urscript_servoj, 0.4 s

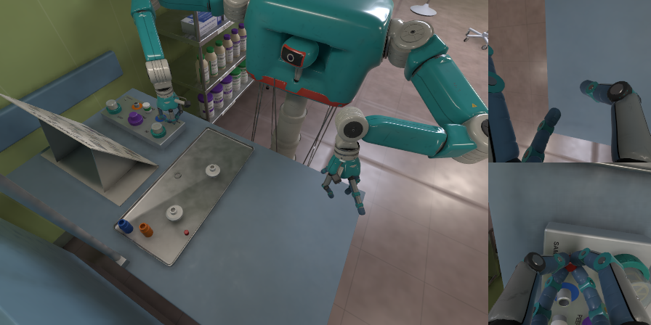R joints 61 85 -87 118 80 -60 88, 355 -396 916, 1 1 -100, 77 -64 0, 8, tips 0 -9 122, 10 0 122, 0 12 123, -11 0 123. L joints 58 56 -62 124 -124 103 25, 418 272 993, 27 28 -92, 66 -75 -4, 36, tips 0 25 124, 96 0 108, 0 -24 123, -96 0 108. Torso joints 533. Base. Camera 847 161 1578, -54 -25 -81, -46 88 3
servoj([1.0595, 1.4802, -1.5155, 2.0562, 1.3974, -1.0497, 1.5365]) # right
rq_move(239) # right
set_thumb([0.000, -0.009, 0.122]) # right
set_index([0.010, 0.000, 0.122]) # right
set_middle([0.000, 0.012, 0.123]) # right
set_ring([-0.011, 0.000, 0.123]) # right
servoj([1.0150, 0.9811, -1.0906, 2.1578, -2.1578, 1.8027, 0.4344]) # left
rq_move(183) # left
set_thumb([0.000, 0.025, 0.124]) # left
set_index([0.096, 0.000, 0.108]) # left
set_middle([0.000, -0.024, 0.123]) # left
set_ring([-0.096, 0.000, 0.108]) # left
set_torso([0.533])
set_base([0.000, 0.000, 0.0000])

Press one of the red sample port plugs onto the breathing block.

servoj([1.0499, 1.4664, -1.5189, 2.0443, 1.3856, -1.0410, 1.5396]) # right
rq_move(255) # right
set_thumb([0.000, 0.006, 0.112]) # right
set_index([-0.013, 0.002, 0.106]) # right
set_middle([-0.001, -0.014, 0.105]) # right
set_ring([0.014, 0.002, 0.106]) # right
servoj([1.0151, 0.9807, -1.0908, 2.1568, -2.1578, 1.8024, 0.4339]) # left
rq_move(182) # left
set_index([0.096, 0.000, 0.109]) # left
set_middle([0.000, -0.025, 0.123]) # left
set_base([0.000, 0.000, -0.0001])
